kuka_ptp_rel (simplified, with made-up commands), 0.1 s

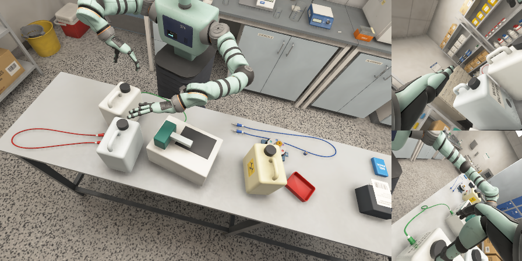R joints 106 38 -59 68 149 -98 -15, 525 11 280, 9 2 -100, -19 98 0, 81, tips 13 -10 103, 20 89 104, 5 89 105. L joints 79 67 -51 76 123 -49 -10, 668 230 228, 33 -32 -89, -67 59 -46, 25, tips 47 -87 62, 23 -121 81, 4 -129 86. Torso joints 238. Base. Camera 989 527 853, -50 -18 -85, -48 87 11

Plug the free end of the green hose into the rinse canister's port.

R: PTP_REL {A1 -0.46, A2 -0.65, A3 0.40, A4 -1.07, A5 -2.78, A6 1.45, A7 -2.00}
R: GRIP(71.6)
R: SET_thumb({thumb_x 0.0, thumb_y 7.2, thumb_z 0.4})
R: SET_index({index_x 0.0, index_y -5.0, index_z 0.5})
R: SET_middle({middle_x 0.0, middle_y -5.6, middle_z 0.0})
L: PTP_REL {A1 0.00, A2 -0.04, A3 0.00, A4 -0.07, A5 0.02, A6 -0.02, A7 -0.04}
L: GRIP(25.2)
